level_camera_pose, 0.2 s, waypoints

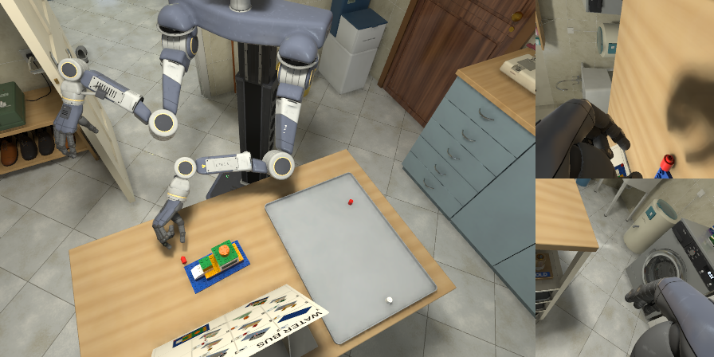R -595 804 700, 0 100 0, -36 0 -93, 96, tips 15 -12 123, 21 106 124, 4 106 125, -13 107 122, -28 104 102. L -256 910 389, 35 69 -63, 87 0 49, 15, tips 15 -25 124, 15 -68 125, 6 -43 74, -10 -40 66, -21 -39 60. Base. Camera 1845, 3 82 58, 100 -4 0
R351701425500600500464500407096t500500500i500500500m500500500r500500500l500500500 L436727347535569437587500549015t500500500i500500500m500500500r500500500l500500500 B500500500

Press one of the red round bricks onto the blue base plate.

Lt500500501m500500499r500501499
